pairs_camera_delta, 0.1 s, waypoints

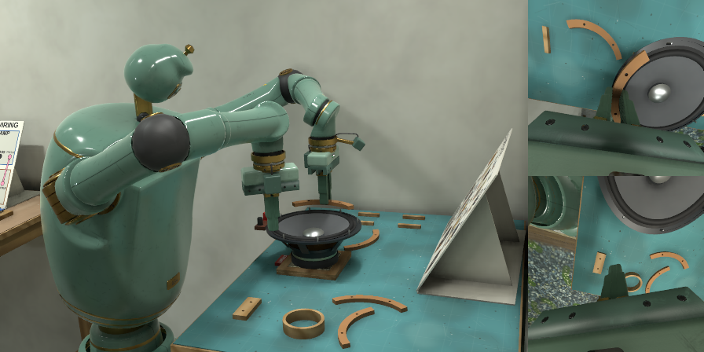R 18 99 1326, 7 96 26, 99 -10 12, 0. L 150 53 1571, 7 96 26, -37 27 -89, 15. Base. Camera 616, -7 -96 -27

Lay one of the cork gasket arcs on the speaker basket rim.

R: position x=+0 y=+0 z=+0 | L: position x=+1 y=+10 z=+3 rotation rx=+0.0 ry=+0.6 rz=+0.4 grip=-4 | base forward=+0 left=+0 turn_left=+0.0
